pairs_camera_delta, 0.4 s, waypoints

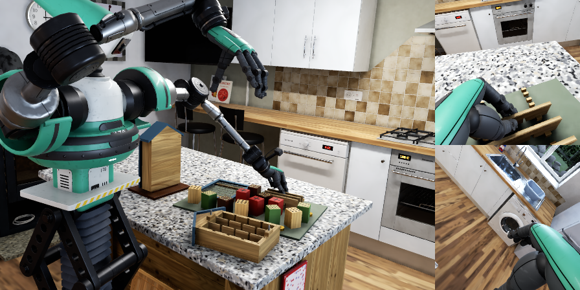R 44 -123 894, -5 97 23, 89 15 -43, 96, tips 15 -12 123, 21 106 124, 4 106 125, -13 107 122, -28 104 102. L 273 195 1648, 38 92 -3, -50 18 -85, 3, tips 15 -36 125, 24 -53 126, 6 -55 126, -10 -40 66, -21 -39 60. Base. Camera 608, 5 -97 -23

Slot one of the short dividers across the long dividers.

R: position x=+0 y=+0 z=+0 | L: position x=+1 y=-13 z=-3 rotation rx=-0.1 ry=+1.0 rz=+0.3 grip=-3 thumb thumb_x=+2 thumb_y=-21 thumb_z=-8 index index_x=-2 index_y=+8 index_z=-5 middle middle_x=-1 middle_y=+7 middle_z=-5 ring ring_x=+0 ring_y=+0 ring_z=-5 little little_x=+1 little_y=+0 little_z=-3 | base forward=+0 left=+0 turn_left=+0.0
